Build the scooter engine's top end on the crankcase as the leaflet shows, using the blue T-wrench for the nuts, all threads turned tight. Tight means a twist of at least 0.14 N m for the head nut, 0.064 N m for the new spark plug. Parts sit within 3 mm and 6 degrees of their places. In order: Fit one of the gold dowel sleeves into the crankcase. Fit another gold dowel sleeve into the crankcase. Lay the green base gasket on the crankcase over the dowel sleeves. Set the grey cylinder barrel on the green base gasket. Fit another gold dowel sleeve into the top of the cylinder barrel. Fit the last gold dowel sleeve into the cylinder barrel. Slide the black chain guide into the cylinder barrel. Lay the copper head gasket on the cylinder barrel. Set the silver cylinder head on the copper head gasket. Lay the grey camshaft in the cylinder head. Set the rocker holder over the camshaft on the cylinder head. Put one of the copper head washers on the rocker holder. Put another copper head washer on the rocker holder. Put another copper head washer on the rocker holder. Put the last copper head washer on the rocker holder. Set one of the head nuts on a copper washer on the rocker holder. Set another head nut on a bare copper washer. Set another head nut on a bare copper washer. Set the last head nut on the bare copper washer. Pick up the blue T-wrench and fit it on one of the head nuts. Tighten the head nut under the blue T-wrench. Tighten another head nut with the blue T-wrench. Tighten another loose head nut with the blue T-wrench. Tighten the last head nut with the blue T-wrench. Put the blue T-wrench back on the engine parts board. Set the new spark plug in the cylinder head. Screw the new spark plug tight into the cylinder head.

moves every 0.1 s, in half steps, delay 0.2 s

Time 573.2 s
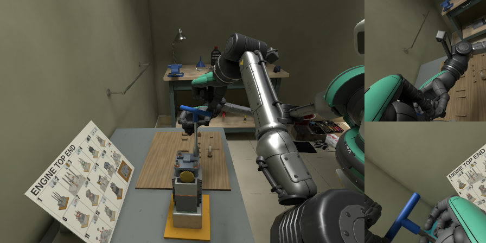C526 R508573390508499400400500492003t517534606i518561608m506543574r490540566l479540559e606601463 L517558388492598515545517412000t510455622i521451625m506456566r490458559l479459554e538553282

Lm500500501e500500500
L500500500
hold
L500498498i501503499
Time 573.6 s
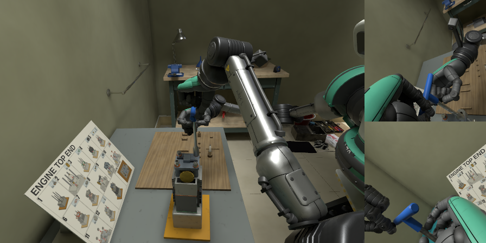C526 R508573391508499400400500492003t517534606i518561608m506543574r490540566l479540559e606601463 L510558383492599515545517412000t510455622i521451625m507456568r490458560l478459554e538554281

Ri500500499
L494498501i499500500
L469498508i499502499
L441500521
